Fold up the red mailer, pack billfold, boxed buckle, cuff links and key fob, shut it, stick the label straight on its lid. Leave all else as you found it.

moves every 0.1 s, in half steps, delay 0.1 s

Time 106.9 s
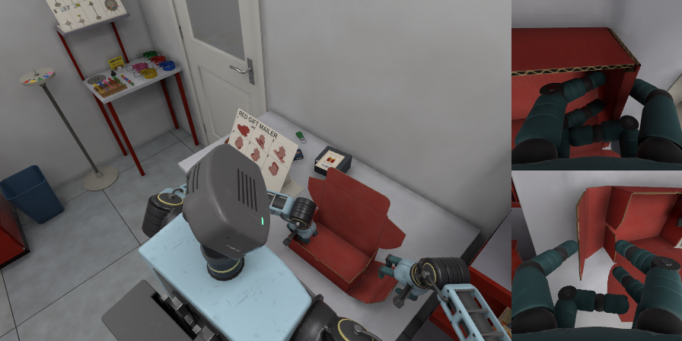C544 R575708345486588545432458560041t519471631i519528631m481528631r481522585e572645247 L519735408507595529432483571005t518523631i519502625m481502624r481482583e445681422

R550556453518496509500
R540568459514498509500
R535568466511498510500
R523550476
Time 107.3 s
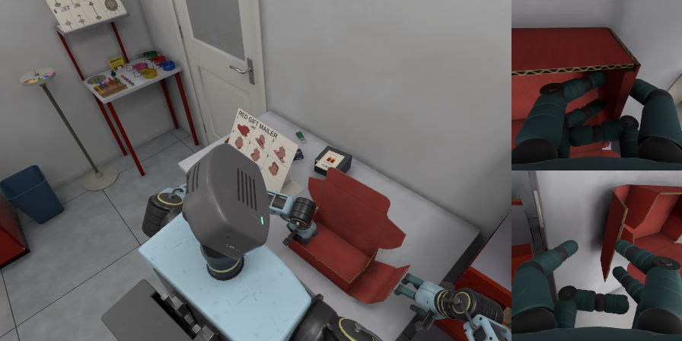C544 R583718338480582553434449554041t519471631i519528631m481528631r481522585e569643243 L519735408507595529432483571005t518523631i519502625m481502624r481482583e445681422

R510530489503498504500
R493534510503498504500
R479550525506496505500
R469562536511496510500
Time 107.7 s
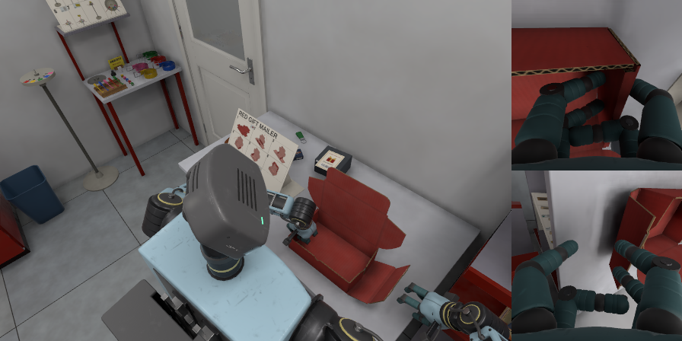C544 R583724338476580555435445552041t519471631i519528631m481528631r481522585e570645245 L519735408507595529432483571005t518523631i519502625m481502624r481482583e445681422

R464556542514496511500
R463528544517496515500
R463500544519494516500
R463476544519494516500
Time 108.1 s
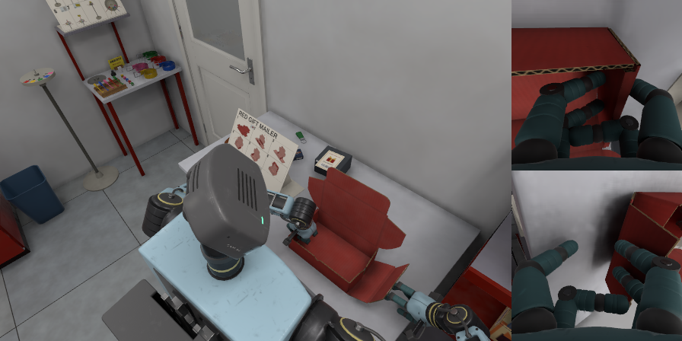C544 R577730345468572562438435544041t519471631i519528631m481528631r481522585e573652249 L519735408507595529432483571005t518523631i519502625m481502624r481482583e445681422

R462468546517494515500
R460468545514496513500
R459472547512496512500
R457478548511496510500
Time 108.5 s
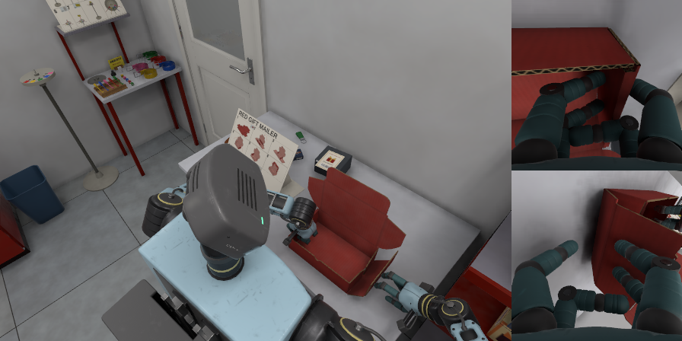C544 R570725352461564566443427537040t519471631i519528631m481528631r481522585e574654251 L519735408507595529432483571005t518523631i519502625m481502624r481482583e445681422

R455486551511496510500i500501500
R454494553510498507500i500502500
R455500551
R457508548495502496500i500503501e515514534
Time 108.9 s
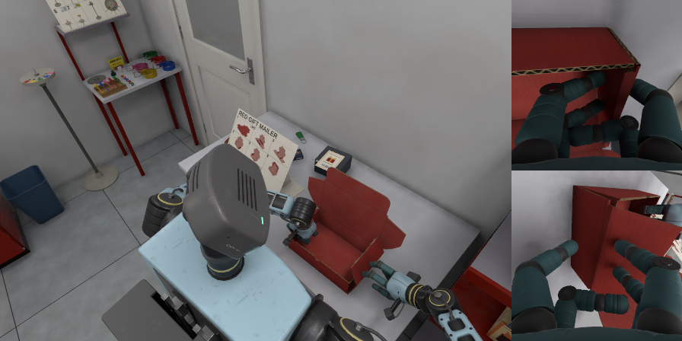C544 R563723361457558569445422532041t519471631i519528631m481528631r481522585e576658255 L519735408507595529432483571005t518523631i519502625m481502624r481482583e445681422

R458512544486504489500
R464514533473506478500
R473512524466510470500i500501501
R480510517460514463500i500498500
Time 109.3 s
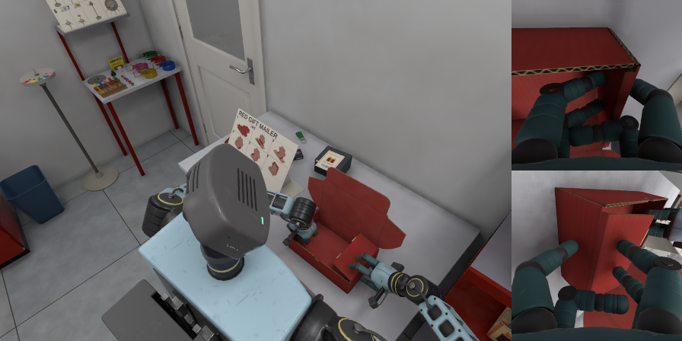C544 R556726366465570562439432542043t519471631i519531632m481528631r481522585e579659262 L519735408507595529432483571005t518523631i519502625m481502624r481482583e445681422

R487510514458516459500i500496500
R489512513456516458500i500493499
R492514512456516458500i500493499
R493518510458516459500i500493498
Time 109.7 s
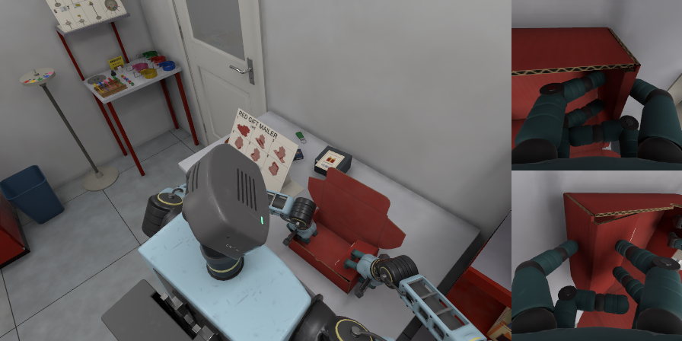C544 R555728368487588545431459560039t519471631i519527631m481528631r481522585e581660272 L519735408507595529432483571005t518523631i519502625m481502624r481482583e445681422

R494520508459516460500i500496499
R496516505470512470500i500500499
Ri500505501
Ri500509502
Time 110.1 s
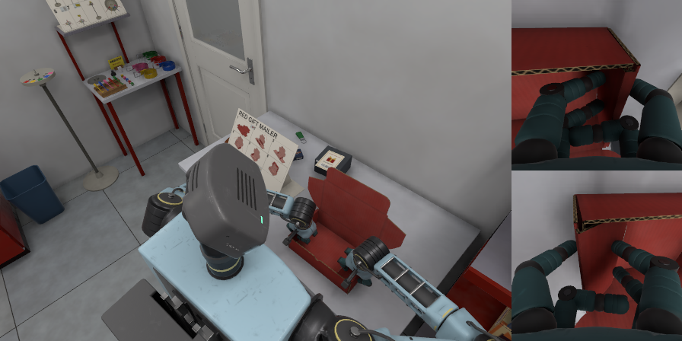C544 R554730368506596529431483570038t519471631i519525630m481528631r481522585e582664285 L518735408507595529432483571005t518523631i519502626m481502624r481482583e445681422

R500504500t499501500i500509502
Rt499502500i500507502
Ri500503501
Rt500502501i500497501
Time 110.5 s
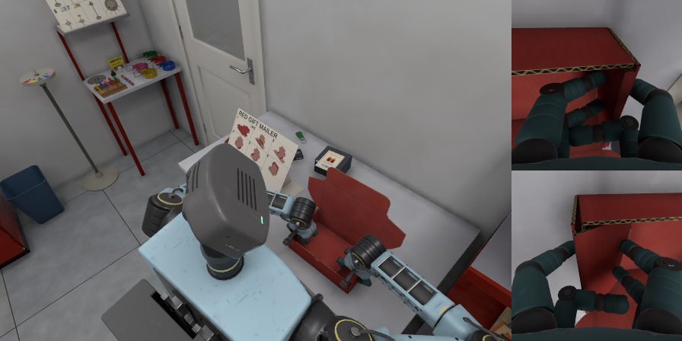C544 R554731368507596528431484571046t518472631i519534632m481528631r481522585e582664285 L519735408507595529432483571005t518523631i519502626m481502624r481482583e445681422

Rt501501501i500488500m500492502
Ri500489500m500491501
Rt502500499m500490500
Rm500488498
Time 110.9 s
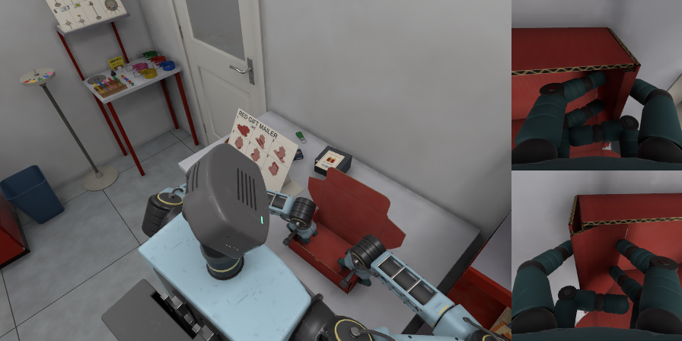C544 R554731368507596528431484571042t519471632i519529633m481521632r481522585e582664285 L519735408507595529432483571005t518523631i519502626m481502624r481482583e445681422

Rt501502497m500488498
Rt500503498m500488498
Rt498504498m500488497
hold
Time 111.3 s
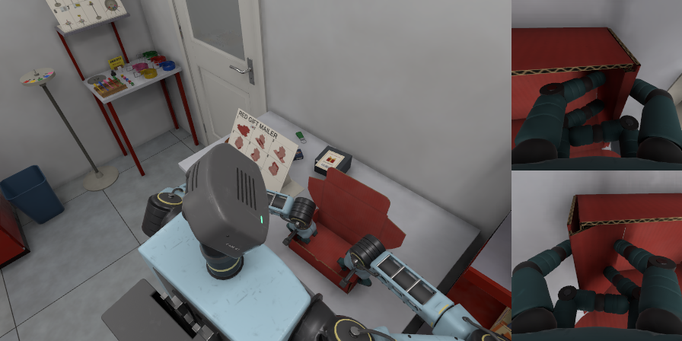C544 R554731369507596528431484570040t519470630i519527633m481515632r481522585e582664285 L518735408507595529432483571005t518523631i519502626m481502624r481482583e445681422

hold
hold
R503510499
R503520499498500499500
R503528499496502498500t501501502
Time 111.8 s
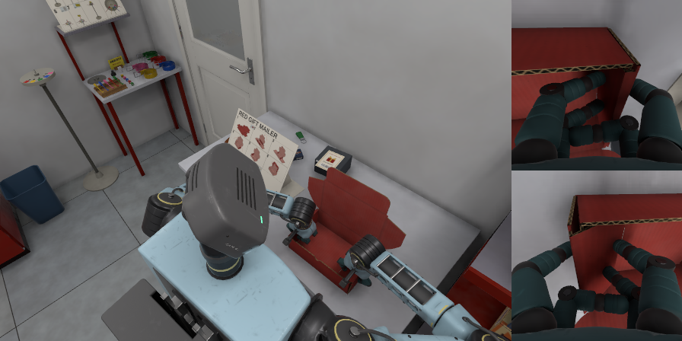C544 R554731369507596528431484570039t518471629i519526633m481515632r481522585e582665285 L518735408507595529432483571005t518523631i519502626m481502624r481482583e445681422

R503530499495502496500t501501504i500496500
R499530502486504489500t502499504r500499501
R495530506477508482500t501500501i500498500r500499504e483544554
R493528505478508485500t500500499r500498507e479550548
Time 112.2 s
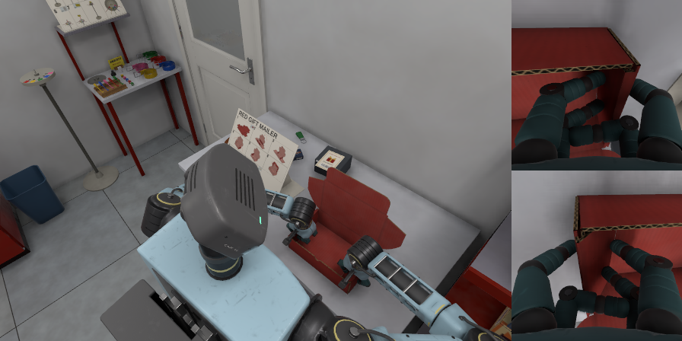C544 R554733369512596524431491572034t519472633i519522632m481512631r481521581e581667290 L518735408507595529432483571005t518523631i519502626m481502624r481482583e445680422

Rt499500498m500491497r500498509
R497514501
R498504499
R501502498
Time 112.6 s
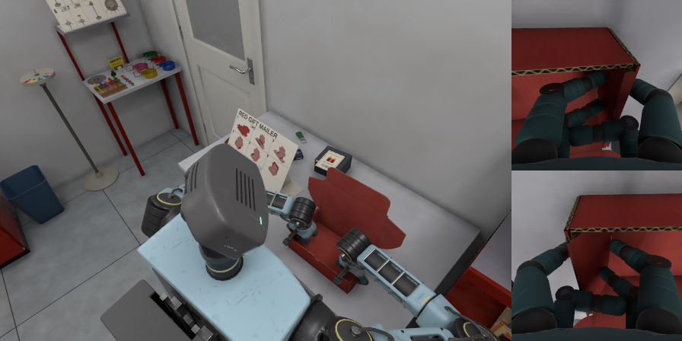C544 R554733369519597517433500574034t519472631i519522632m481509630r481519585e580671293 L518735408507595529432483571005t518523631i519502626m481502624r481482583e445681422

R501502498m500493497r500504498
Rm500492497r500505495
Rr500505495
Rm500491497r500505494
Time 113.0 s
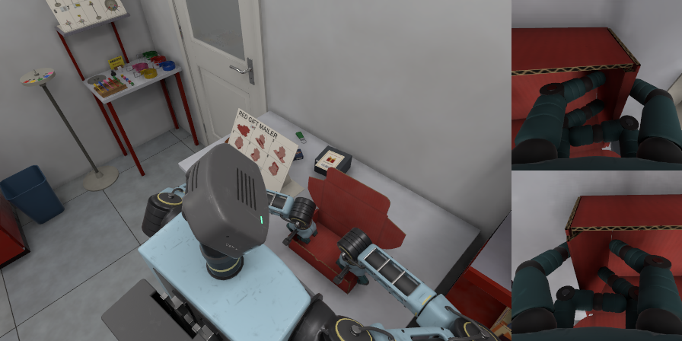C544 R554733369518597517433500574034t519472631i519522632m481509630r481521585e580670293 L518735408507595529432483571005t518523631i519502626m481502624r481482583e445681422

Rr500504494
Ri500501499m500507500
Rm500507499r500502494
Rm500506499r500501494
Rm500505499r500499496
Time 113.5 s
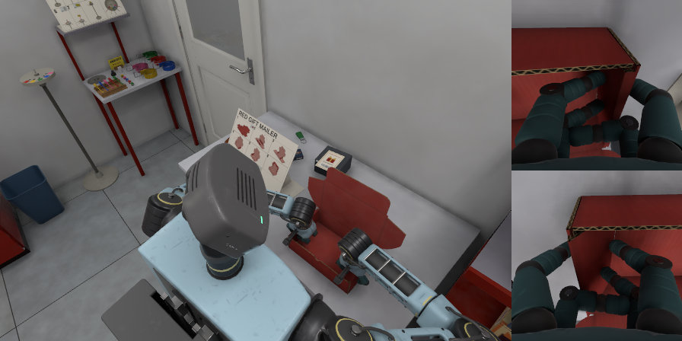C544 R554733369518597517433500574035t519472631i519522632m481515630r481523582e580670293 L519735408507595529432483571005t518523631i519502626m481502624r481482583e445681422

Ri500500499m500502499r500497499
Rm500498500r500496504
hold
hold
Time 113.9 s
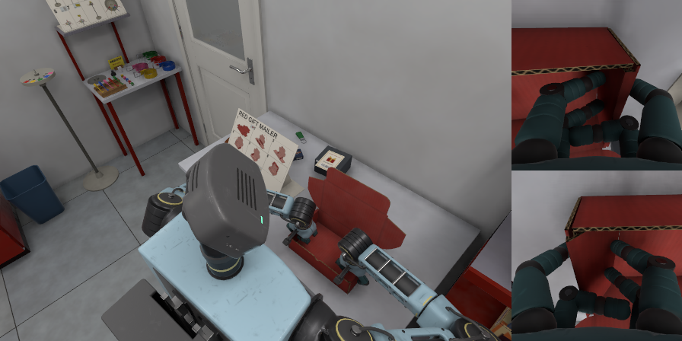C544 R554733369518597517433500574035t519472631i519523631m481516629r481520581e580670293 L519735408507595529432483571005t518523631i519502626m481502624r481482583e445681422

hold
hold
R502502496509496509500
R505502494518494518500
R505510494518494518500
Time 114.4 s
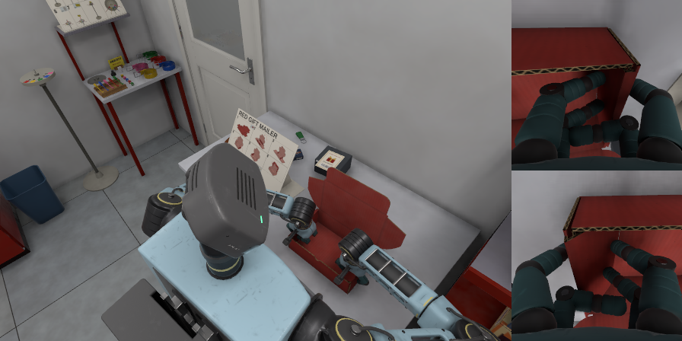C544 R554733369514597521432494573036t519472631i519523631m481516630r481519583e580670289 L518735408507595529432483571005t518523631i519502626m481502624r481482583e445681422

R504522497m500496501r500503502
R498526504495502496500i500497501m500492501r500504501
R494528508482506487500i500496501m500493501r500504501
R492526507480506486500i500498500m500490499r500502504
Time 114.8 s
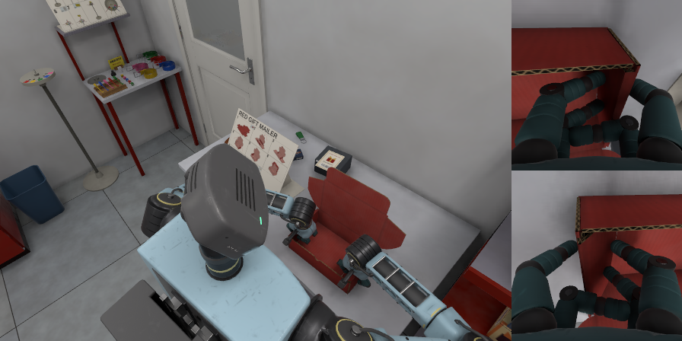C544 R555733368514596522432493573034t519472631i519522631m481515632r481522579e580670289 L519735408507595529432483571005t518523631i519502626m481502624r481482583e445680422

R492524507486504491500i500501500m500489497r500501506
R496520505487502494500m500490496r500500506
R497514501486502493500
R498512499487502494500
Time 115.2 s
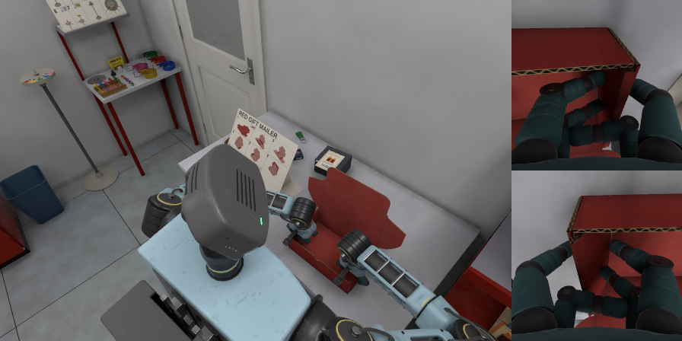C544 R554733368521597515434503575035t519472631i519522631m481510631r481520582e579671294 L519735408507595529432483571005t518523631i519502626m481502624r481482583e445681422

Re492512512
Rm500505499r500502502
Rm500507499r500504502
Rr500505501
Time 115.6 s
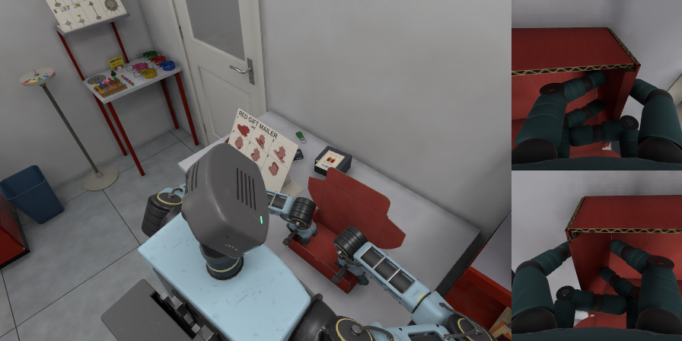C544 R555733368523597512434506575035t519472631i519523631m481513630r481520585e579672296 L519735408507595529432483571005t518523631i519502626m481502624r481482583e445680422

Rm500506499r500505500
Rm500502500r500505499
Ri500499499m500498500r500504497
hold
Rt500490500m500494501r500497498
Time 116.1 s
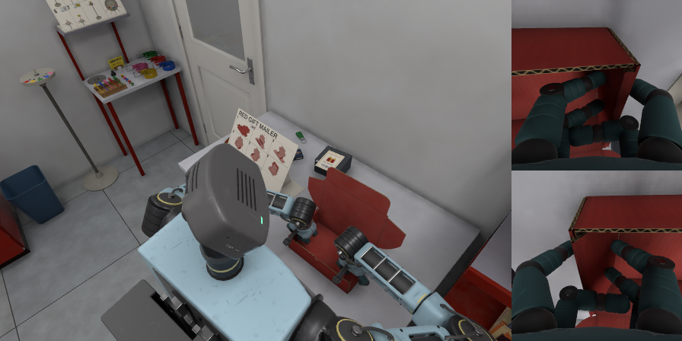C544 R555733368523597512434506575036t519472631i519523631m481517630r481523585e579672295 L519735408507595529432483571005t518523631i519502625m481502624r481482583e445680422

Ri500498499m500494501r500495500
Ri500498500m500493501r500494501
Ri500499501m500493501
Ri500500501m500494500r500499505
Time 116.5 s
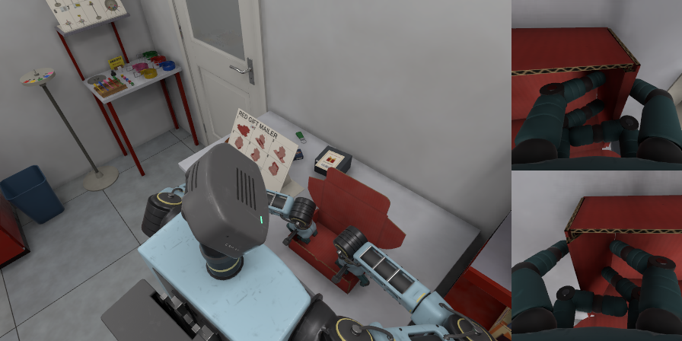C544 R554733369523597512434506575043t519462631i519522631m481512631r481518583e578673296 L518735408507595529432483571005t518523631i519502626m481502624r481482583e445680422

Ri500501500m500497499r500502504
hold
hold
hold
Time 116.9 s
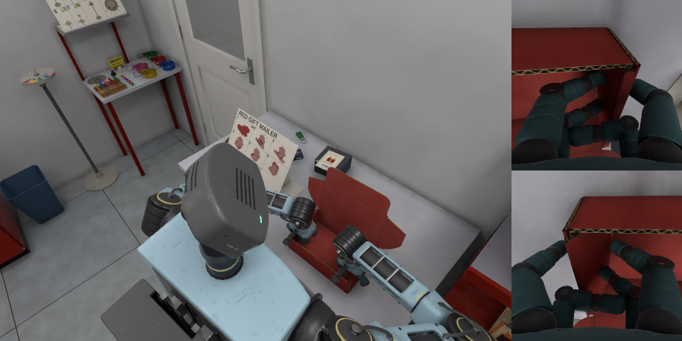C544 R554733369523597512434507575044t519462631i519522631m481511631r481519585e578673296 L518735408507595529432483571005t518523631i519502626m481502624r481482583e445680422

hold
R502506496510498512500
R504502495523494522500
R505498494530490530500
R505500494532490531500
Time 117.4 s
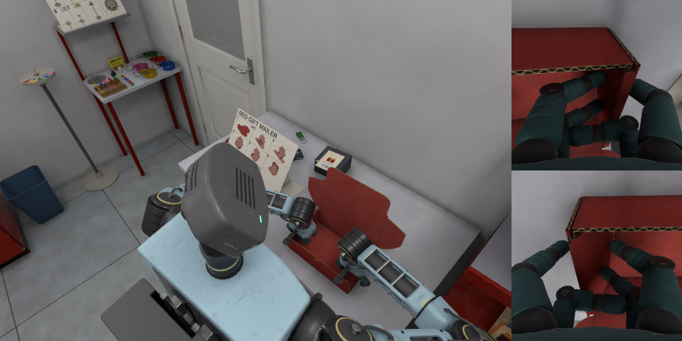C544 R554733368514597521432494573045t519462631i519523631m481512632r481520585e580671289 L518735408507595529432483571005t518523631i519502626m481502624r481482583e445680422

R504510495524492523500
R503520499m500502498r500502499
R496524503501500503500m500505498
R491526509492504494500m500506498r500502502
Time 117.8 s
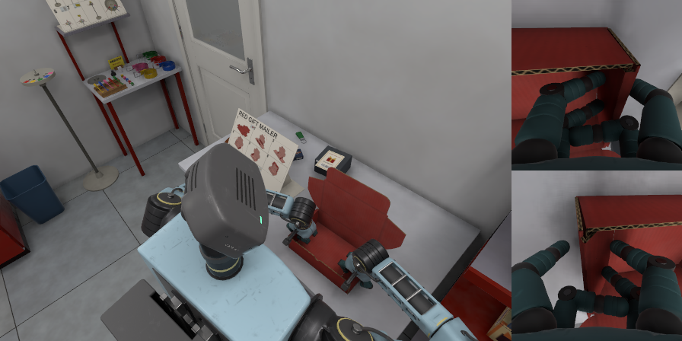C544 R555733368505595531430481569045t519462631i519523631m481516631r481522580e580670281 L518735408507595529432483571005t518523631i519502626m481502624r481482583e445680422

R486524515485504490500m500501498r500500507
R481524520485504490500m500497499r500498510
R482524518487502494500i500499501m500495500r500496511
R487524514491502496500i500499500m500496501r500500506
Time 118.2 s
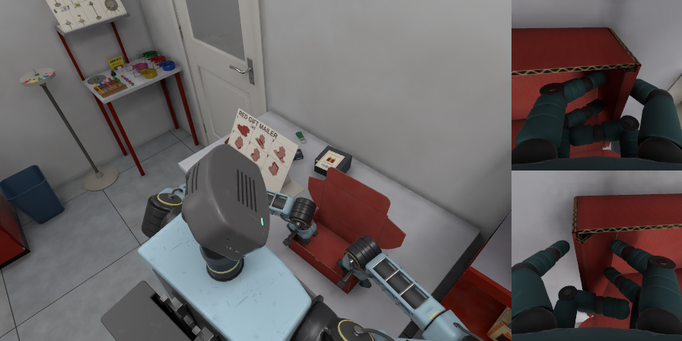C544 R554733369512596525432490572045t519462631i519523631m481515629r481520582e579672288 L519735408507595529432483571005t518524631i519502625m481502624r481482583e445680422

R495518506487502494500r500502504
R500510500485504490500r500505501
R499508502486502491500r500506499 Li500503499
R496508503i500501500r500506499
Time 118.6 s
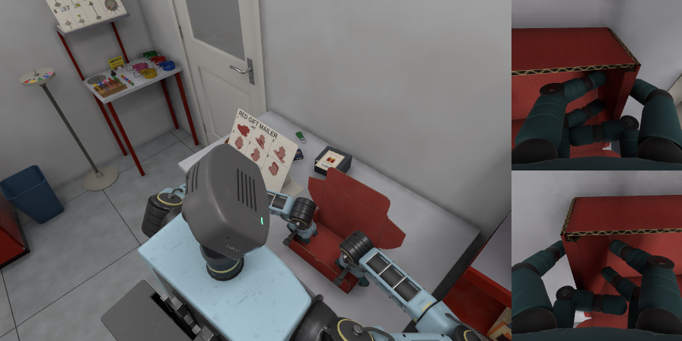C544 R554734369517597518433498574044t519462631i519522631m481513630r481521584e579673292 L519735408507595529432483571005t518524631i519502625m481502624r481482583e445680422

Rr500506499
hold
Rr500502499
Rr500500499
R496508503495500497500r500498499
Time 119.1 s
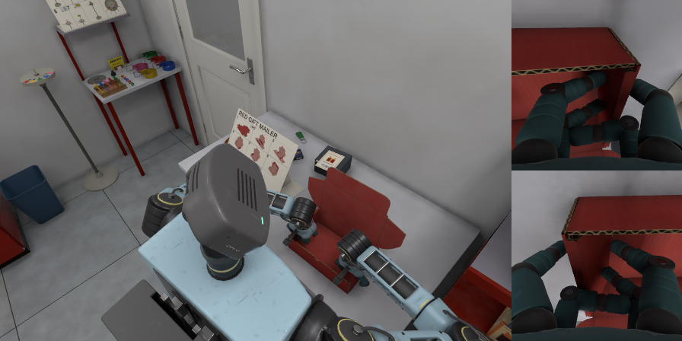C544 R554734369518597517433499574045t519462631i519523631m481514630r481523584e578673293 L519735408507595529432483571005t518524631i519503626m481502624r481482583e445680422

R501506498490502493500r500496499
R504504495488504492500r500495499
Rm500499500r500496501
R502504496495502497500m500498500r500498504
